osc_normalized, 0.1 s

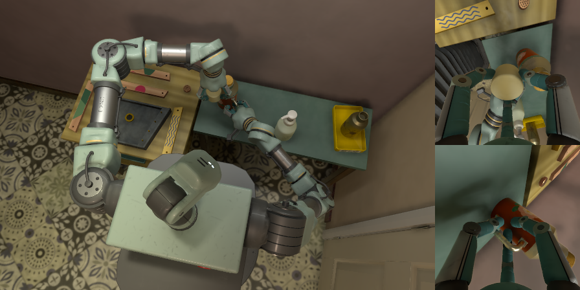R 507 -29 61, 60 52 -60, 50 34 80, 16, tips 0 -16 147, 13 8 147, -14 8 147. L 491 39 199, 1 0 -100, 96 27 1, 46, tips 0 30 145, 27 -17 146, -27 -16 145. Base. Camera -32 -98 1238, 30 8 -95, 20 -98 -1

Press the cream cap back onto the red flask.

[0.000, 0.000, 0.000, 0.000, 0.000, 0.000, 0.78, 0.000, 0.000, 0.000, 0.000, 0.000, 0.000, 0.000, 0.000, 0.000, 0.101, -0.051, 0.020, 0.000, 0.000, 0.000, 0.56, 0.000, 0.000, 0.000, 0.000, 0.000, 0.000, 0.000, 0.000, 0.000, 0.000, 0.000, 0.000]
